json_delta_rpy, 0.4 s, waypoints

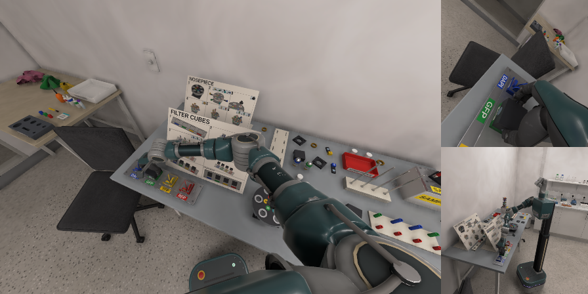R 557 206 47, -1 1 -100, 60 80 1, 46, tips 14 16 124, 23 77 125, 6 77 125, -10 43 56, -22 42 51. Base. Head -14 51. Camera 125 -21 678, 61 -15 -78, -24 -97 0

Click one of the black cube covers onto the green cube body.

{"arm": {"position": {"x": -1.6, "y": -1.9, "z": -15.6}, "rotation": {"roll": -0.5, "pitch": -0.4, "yaw": -0.1}, "grip": 0.32, "thumb": {"thumb_x": 2.9, "thumb_y": 37.2, "thumb_z": -11.9}, "index": {"index_x": -1.5, "index_y": -19.5, "index_z": -4.0}, "middle": {"middle_x": -0.5, "middle_y": -18.6, "middle_z": -5.6}, "ring": {"ring_x": -0.1, "ring_y": 0.3, "ring_z": -0.2}, "little": {"little_x": 0.4, "little_y": 0.0, "little_z": 0.0}}, "base": {"forward": -0.1, "left": 0.0, "turn_left": 0.0}}
